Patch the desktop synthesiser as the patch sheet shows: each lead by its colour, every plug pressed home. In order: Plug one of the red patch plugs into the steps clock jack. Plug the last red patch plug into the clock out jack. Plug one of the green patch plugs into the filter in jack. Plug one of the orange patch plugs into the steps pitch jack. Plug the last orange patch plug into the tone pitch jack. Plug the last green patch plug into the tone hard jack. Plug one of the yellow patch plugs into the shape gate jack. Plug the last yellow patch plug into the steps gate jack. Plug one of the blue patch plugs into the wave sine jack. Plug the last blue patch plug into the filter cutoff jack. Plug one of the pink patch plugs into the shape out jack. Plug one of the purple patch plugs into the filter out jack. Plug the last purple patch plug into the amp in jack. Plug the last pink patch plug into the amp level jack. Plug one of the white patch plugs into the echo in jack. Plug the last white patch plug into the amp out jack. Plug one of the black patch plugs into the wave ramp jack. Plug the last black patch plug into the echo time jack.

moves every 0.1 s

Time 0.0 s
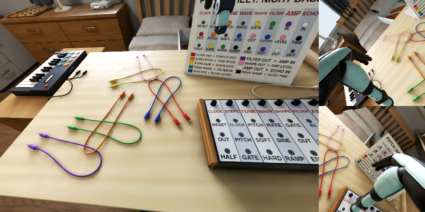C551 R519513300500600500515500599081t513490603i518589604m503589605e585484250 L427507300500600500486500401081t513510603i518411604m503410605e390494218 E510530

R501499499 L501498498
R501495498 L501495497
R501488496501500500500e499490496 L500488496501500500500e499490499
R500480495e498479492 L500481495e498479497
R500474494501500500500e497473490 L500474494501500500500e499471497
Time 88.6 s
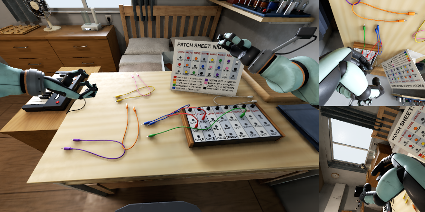C547 R544528347413452514494538592012t515522590i514557591m505536562e630555264 L447557329557498582448422534013t515478590i514443592m506463562e374569248 E497538

R492501520482491533500e483534526
R489504524479490537500e477536528
R485508528475488541500e469541530
R480514531472487543500e462542530
R472522532469486545500e454542530
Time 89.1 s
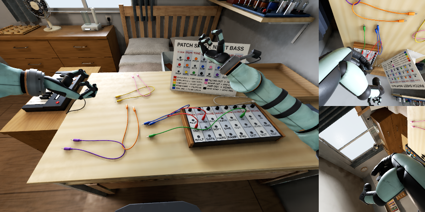C547 R538532362460414532441551563012t515522590i514557591m505536562e615576279 L447557329557498582448422534013t515478590i514443592m506463562e374569248 E497538

R461529532465484546500e446540528
R447537530461482546500e438535525
R430542523458481545500e431530521
R414547512455480542500e425524515
R403552500453479538500e423519508
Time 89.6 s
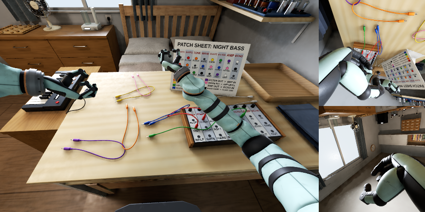C547 R506554377504450586400505508012t515522590i514557591m505536562e579595290 L448557329557498582448422534013t515478590i514443592m506463562e374569247 E497538

R406554491453481532500e427514500
R421556489456486520500e437509495
R438554491465492503500e449501495
R452551492475494485500e458492499
R465549491481491472500e467486502
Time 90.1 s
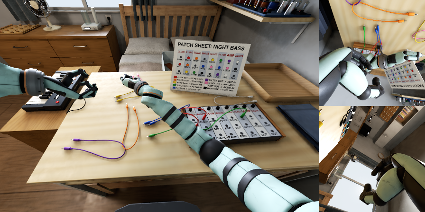C547 R464587373491520598402483495012t515522590i514557591m505536562e546599287 L448557329557498582448422534013t515478590i514443592m506463562e374569248 E497538

R479548489481487471500e477484506
R494546489477487479500e487484508
R506541490473490487500e494485510
R512533489471492493500
R513526487473494496500
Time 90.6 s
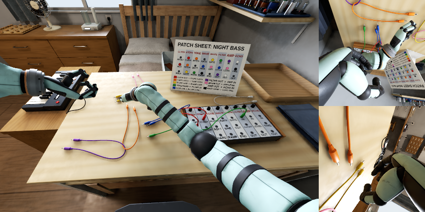C547 R461614367486563577404511473012t515522590i514557591m505536562e540592291 L448557329557498582448422534013t515478590i514443592m506463562e374569248 E497538

R513518487477494498500
R511511487480494499500
R509506488484495500500
R507503490488497501500e501490506
R505501493491498501500e501491506
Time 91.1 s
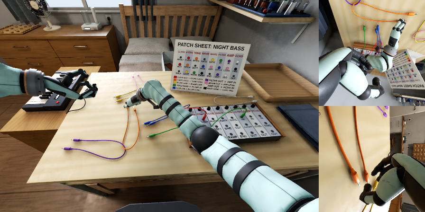C547 R465622360481585550408502461012t515522590i514557591m505536562e540588294 L448557329557498582448422534013t515478590i514443592m506463562e374569248 E497538

R504499496495498501500
R502498498
hold
hold
hold
hold
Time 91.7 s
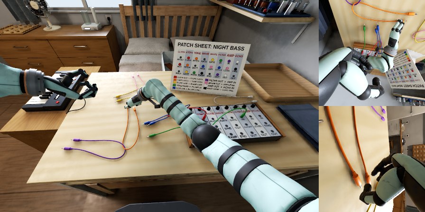C547 R466622359479587546409500459012t515522590i514557591m505536562e540587294 L448557329557498582448422534013t515478590i514443592m506463562e374569248 E497538

R502498498
R503498498
hold
hold
hold
R502501499
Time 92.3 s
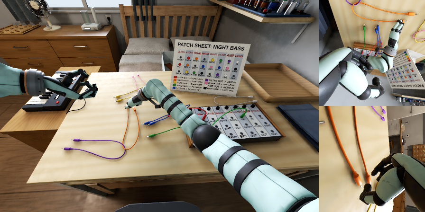C547 R466622359479587546409500459012t515522590i514557591m505536562e541588294 L448557329557498582448422534013t515478590i514443592m506463562e374569247 E497538

R502503499499499499500
R502506499
R502508499
R502509499
R502509499
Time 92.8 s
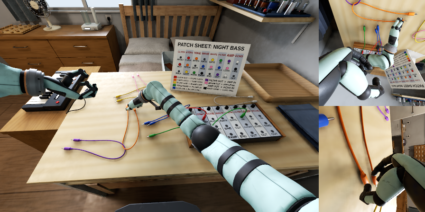C547 R467626359480587545409500458012t515522590i514557591m505536562e540587294 L448557329557498582448422534013t515478590i514443592m506463562e374569247 E497538

R501507499
R501505498
R501502498
R501500499
hold
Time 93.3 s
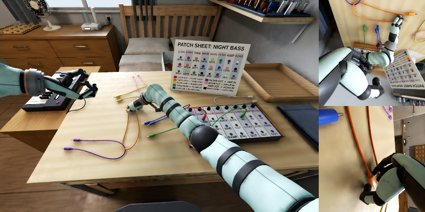C547 R466630359480587545409500458012t515522590i514557591m505536562e539588293 L448557329557498582448422534013t515478590i514443592m506463562e374569248 E497538

hold
Rt500502500i500498500
Rt500505500i500496500
Ri500496500
Ri500496500
Ri500496500
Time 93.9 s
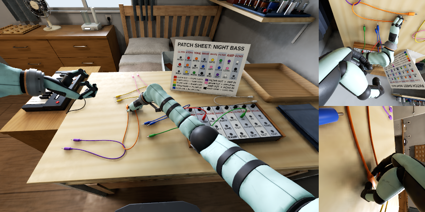C547 R466630359480587545409500458005t515527590i515553591m505536562e539588294 L448557329557498582448422534013t515478590i514443592m506463562e374569248 E497538

Rt500501500i500496500
Rt500502500i500496500
Rt500502500i500496500
Rt500498500i500500501
R502499498t501505497i501494497m500500499
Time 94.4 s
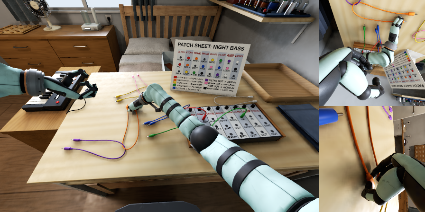C547 R466630359480587545409500458003t515527591i515549592m505536562e539588294 L448557329557498582448422534013t515478590i514443592m506463562e374569248 E497538

Rt502513493i503488492m500500498
Rt503518489i504483488m500500497
R501496499t502515492i503486491m500500497
R502485498t501512494i502489494m500500497
R504470497t500508497i501492497m500500497
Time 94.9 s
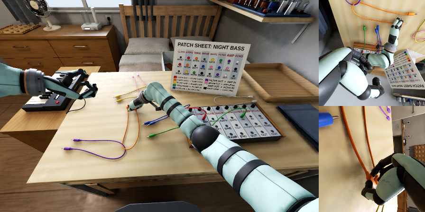C547 R467626359480587545409500458001t515529590i518548591m506536558e540588294 L448557329557498582448422534013t515478590i514443592m506463562e374569247 E497538

R506454497497504499500t500509496i501491496
R507442498494508498500t501510495i500489494m500500497
R508436499492513498500t502513494i502488492e508471517
R512437503490517497500t502514492i501486490m500500498e509462519
R521445514488518498500t503516491i502485489m500501498
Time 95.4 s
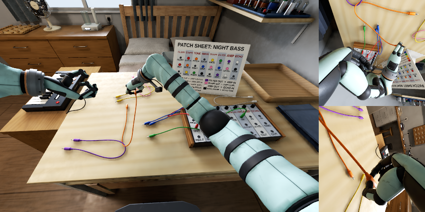C547 R472595360493593535402501480000t514529590i516548591m506536554e545577301 L448557329557498582448422534013t515478590i514443592m506463562e374569248 E497538

R531458524487518499500t503518490i503483488
R541477532487518499500t503516491i503485489
R548494535488518500500i503484489m500501499
R554502527489518501500t503517490i504484488
R559502517489518501500
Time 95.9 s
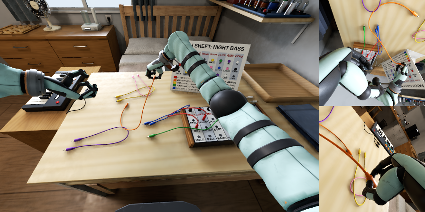C547 R498588376502599512401500515001t514529589i516548591m505538552e550561306 L448557329557498582448422534013t515478590i514443592m506463562e374569247 E497538

R563501509489519502500t503515491i503485489
R564501502489519503500t502511495i502489493
R564500497489518504500t502508497i502492495
R563500493489518505500t501510496i501490494
R564499491489518506500t502512494i501488492
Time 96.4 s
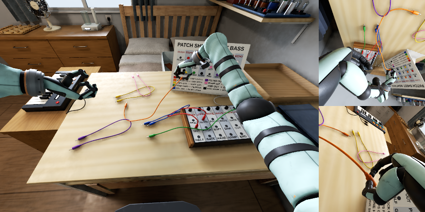C547 R532589377494599491413500549001t515529590i518548592m505538552e572567305 L448557329557498582448422534013t515478590i514443592m506463562e374569247 E497538

R564499490490518506500t502514492i501486490
R563500489490518507500t503515491i502484489
R563499489490518508500t503517490i504483488
R563499488491518509500
R563499488492518509500t502515492i503485490
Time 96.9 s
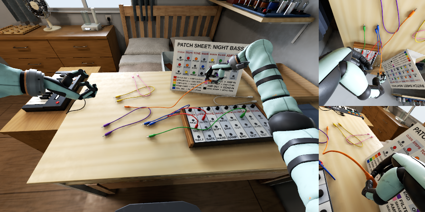C547 R567589371474594478436500576001t515529589i515547591m505538552e595572296 L447557329557498582448422534013t515478590i514443592m506463562e374569247 E497538

R563499487493518509500t502512494i503487492
R563500486493518510500i503488492
R562500484494518510500t501507497i502492495
R557499481495518510500
R537498469496518511500t501508497
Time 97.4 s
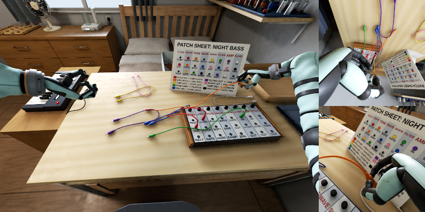C547 R599589363448584482466500594001t515529590i517548591m506538552e611572284 L447557329557498582448422534013t515478590i514443592m506463562e374569247 E497538

R510498457497518511500t501507497i500492495
R480498457497518512500t501509496i500490494
R456497462498517513500t502511494i501489492
R445498467499517513500t502513493i503487491e504530457
R442500470500517513500t501515492i503486490e497530464
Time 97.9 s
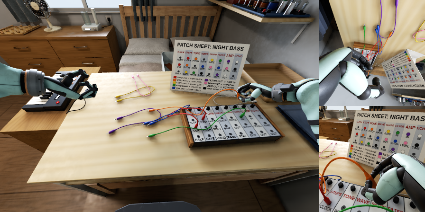C547 R582588343429570501502500600001t516529590i515547591m506538552e624588255 L447557329557498582448422534013t515478590i514443592m506463562e374569248 E497538

R442502470501517513500t502517491i504485489e491531468
R443505469502517513500t502517490i504484488e483535472
R447514469503517513500e471544471
R455524471503517513500t501515492i503485490e457551466
R475530479503514510500t501513493i503487491
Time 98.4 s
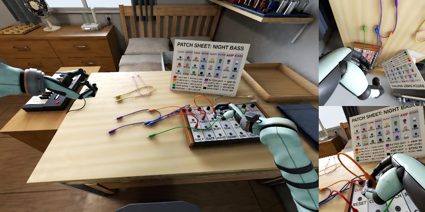C547 R555596328419551530535500594001t516529590i516547591m506538552e611610236 L447557329557498582448422534013t515478590i514443592m506463562e374569248 E497538

R493534488503510507500t500509496i502490494
R502531494t499507497i501493496
R505523497i502492495
R503512499500500500500t500507497
Ri501492496
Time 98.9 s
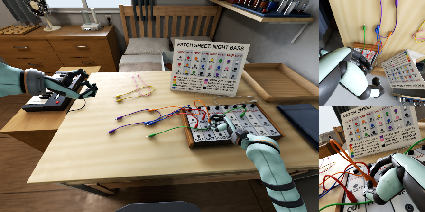C547 R555609326419547536541500591001t515529590i519547591m506538552e601617223 L447557329557498582448422534013t515478590i514443592m506463562e374569248 E497538

R501499499
Ri499492495
hold
Ri501492495
hold
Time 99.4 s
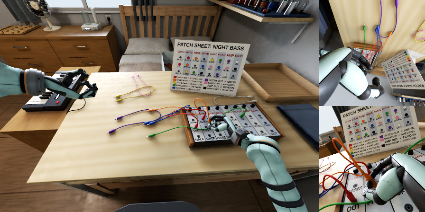C547 R555609326419547536541500591002t515529590i515547591m506538552e601617223 L447557329557498582448422534013t515478590i514443592m506463562e374569248 E497538

R499499499
R498500499502500501500
R497502498503500502500
R496503498504500502500
R495502498504500502500
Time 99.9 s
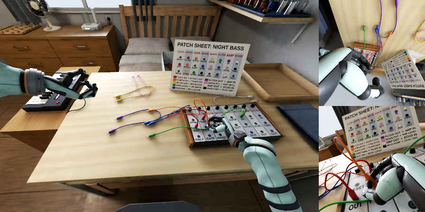C547 R554610326418544538541497591002t515529590i515547591m506538552e599619221 L447557329557498582448422534013t515478590i514443592m506463562e374569248 E497538

R496502498503500502500
R498501499
R500499499501500501500
hold
hold
hold
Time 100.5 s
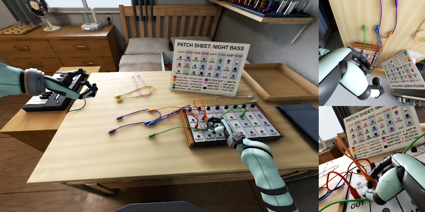C547 R553611325417541539541495591002t515529590i515547591m506538552e597619219 L447557329557498582448422534013t515478590i514443592m506463562e374569248 E497538

hold
R499499500
hold
hold
hold
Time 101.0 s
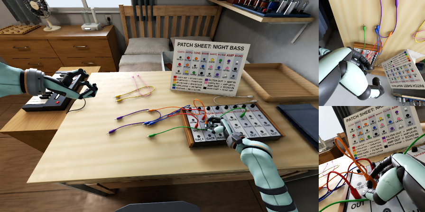C547 R552611326417541539541495591002t515529590i515547591m506538552e597619219 L447557329557498582448422534013t515478590i514443592m506463562e374569248 E497538

R502499498
R503499497
R502500499
R500500501
R499501502
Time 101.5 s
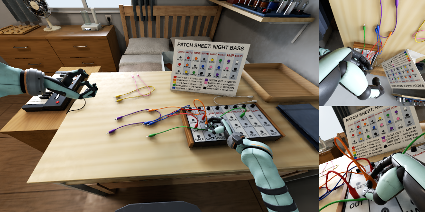C547 R553611326417541539541495591002t515529590i515547591m506538552e597619219 L447557329557498582448422534013t515478590i514443592m506463562e374569248 E497538

R500502502
R500501501
R500501501
hold
R501500499
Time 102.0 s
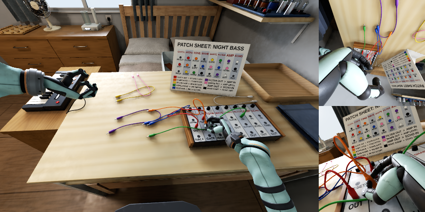C547 R553612327417540539541495591002t516528590i515547591m506538552e597619220 L447557329557498582448422534013t515478590i514443592m506463562e374569248 E497538

R502500498t501510495i502491494
R504500497t501512494i503489493
R504500497t501514493i503488492
R504500497t500515492i503486491
Rt501517491i504484489
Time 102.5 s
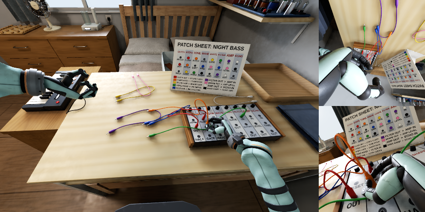C547 R554612326417541539541495591001t516529590i515548591m506538552e598619219 L448557329557498582448422534013t515478590i514443592m506463562e374569248 E497538

Rt501517490i504483488
hold
hold
hold
R502498498
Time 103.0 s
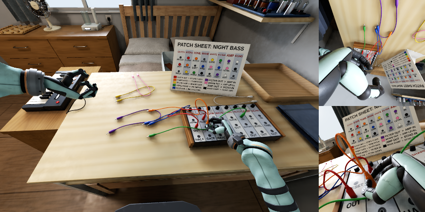C547 R554612326417541539541495591001t517529590i515547591m506538552e599619219 L448557329557498582448422534013t515478590i514443592m506463562e374569248 E497538

R502496498
R501495499t500515491i504485489
R500496499t499511494i502488492
Rt499506497i502492496
Ri501492495
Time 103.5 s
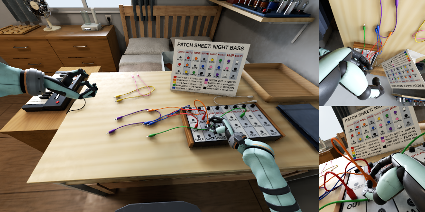C547 R554611326417541539541495591001t515529590i517547591m506538552e599618219 L447557329557498582448422534013t515478590i514443592m506463562e374569248 E497538

Ri500492495
hold
hold
hold
R497498501
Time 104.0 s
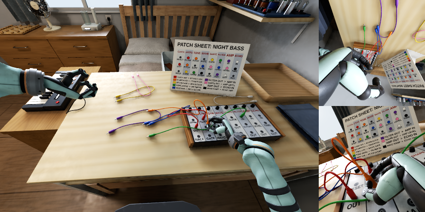C547 R554611326417541539541495591002t515528590i515547591m506538552e599618219 L447557329557498582448422534013t515478590i514443592m506463562e374569248 E497538

R495497502
R496499502
R499501502
R500501502
R500501501
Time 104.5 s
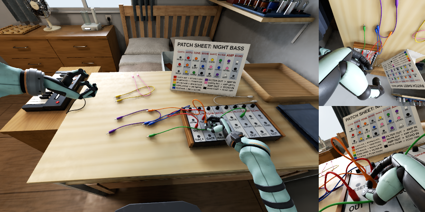C547 R553612327417541539541495591002t515528590i515547591m506538552e597619221 L447557329557498582448422534013t515478590i514443592m506463562e374569248 E497538

R500501501
R500501501
hold
hold
R502500498t500510495i502491494
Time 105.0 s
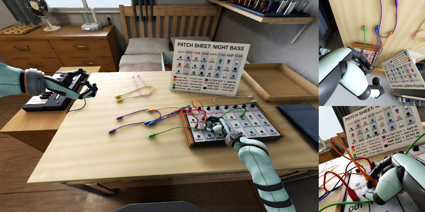C547 R553613328417541539541495591002t516528590i515547591m506538552e597620221 L447557329557498582448422534013t515478590i514443592m506463562e374569248 E497538

R504500497t500512494i502489493
R505499497t500511495i502490493
R505499497t499508497i501493496
Rt499510495i500491494
Rt500512494i501489493
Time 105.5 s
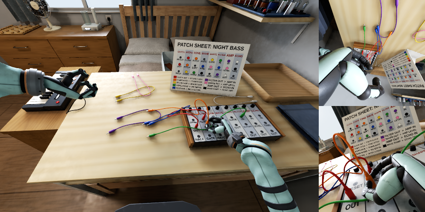C547 R554613327417541539541495591002t515528590i516547591m506538552e599619220 L447557329557498582448422534013t515478590i514443592m506463562e374569248 E497538

Rt500511494i501490493
Rt501512494i503489493
Rt500511495i501490494
Rt500512494i500490494
Rt500511494i501490493
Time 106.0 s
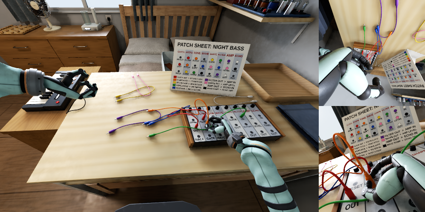C547 R554613327417541539541495591002t515528590i515547591m506538552e599619220 L447557329557498582448422534013t515478590i514443592m506463562e374569248 E497538

Rt500512494i501489493
Rt500511494i502490493
Rt500509496i501492495
Rt500508496i501493495
Rt500510495i500491494
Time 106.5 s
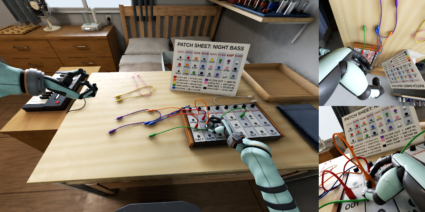C547 R554613327417541539541495591002t516528590i518547591m506538552e598619220 L447557329557498582448422534013t515478590i514443592m506463562e374569248 E497538

Rt500511494
Rt500510495i500491495
Rt500511494i499491494
Rt500514493i498489493
Rt501515492i497488492
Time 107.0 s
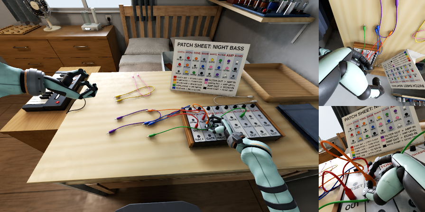C547 R554613327417540539541495591001t514529590i519547591m506538552e599619220 L447557329557498582448422534013t515478590i514443592m506463562e374569248 E497538

Rt502512494i498489493
R501500499t503514493i500486490
Rt504515492i502484488
Rt504517491i503483487
hold
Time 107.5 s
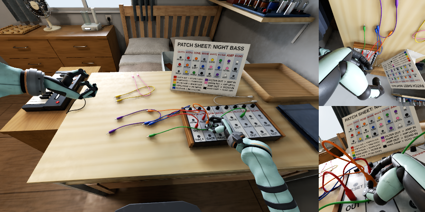C547 R554612327417540539541495591001t514529589i516548592m506538552e599619220 L448557329557498582448422534013t515478590i514443592m506463562e374569248 E497538

hold
R501501498
R502501497
R502502496
hold
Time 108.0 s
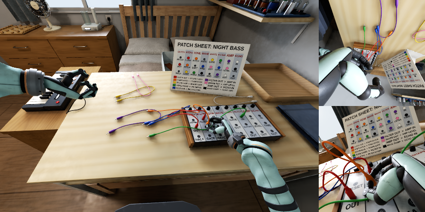C547 R555612326417540539541495591001t514530589i516548592m506538552e599618219 L448557329557498582448422534013t515478590i514443592m506463562e374569248 E497538

R502503498
hold
R501504499
R501506499
R502507499
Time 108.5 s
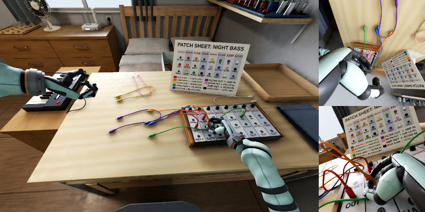C547 R555613327417540539541494591001t514530589i516548592m506538552e599618219 L448557330557497582448422534013t515478590i514443592m506463562e374569249 E497538

R502509499
R502510499
R503511500
R503511500
R504511500t502518490i503482487
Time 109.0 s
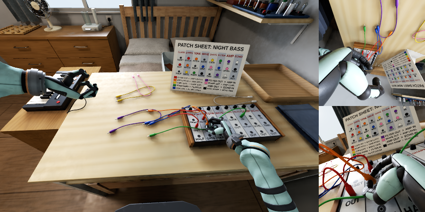C547 R555614327417540540541494591001t515529589i516548592m506538552e599619220 L448557330557497582448422534013t515478590i514443592m506463562e375569249 E497538

R504511500
hold
hold
hold
hold
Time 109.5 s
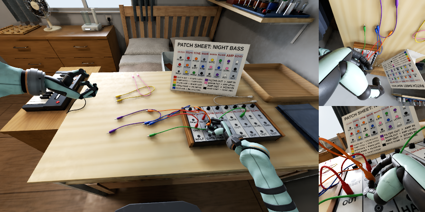C547 R555615327417540540541494591000t514531588i516548591m506538552e599618219 L448557330557497582448422534013t515478590i514443592m506463562e374569249 E497538

hold
R501505499
R501504499
R501504499499500500500
R501503499
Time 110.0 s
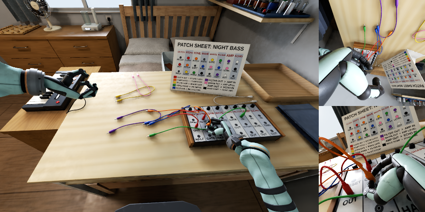C547 R555615327418541540541494591000t513531588i516548591m506538552e599618219 L448557330557498582448422534013t515478590i514443592m506463562e374569249 E497538

hold
hold
R502503499
R502502499
R501501499
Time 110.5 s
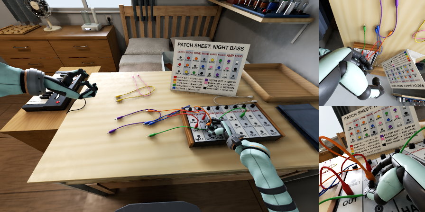C547 R555615327418541539541494591000t513531588i516548591m506538552e599618219 L448557329557498582448422534013t515478590i514443592m506463562e374569248 E497538

R501500499
R501499498
R501498498
R501498499
R501498499t504515493i503483489
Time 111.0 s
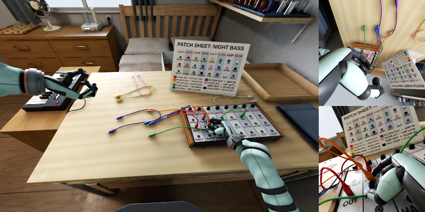C547 R555614326418541539541495591000t513531588i516548592m506538552e599618218 L447557329557498582448422534013t515478590i514443592m506463562e374569248 E497538

Rt503511495i502487492
Rt503507498i502490495
hold
R500497499
R500496499
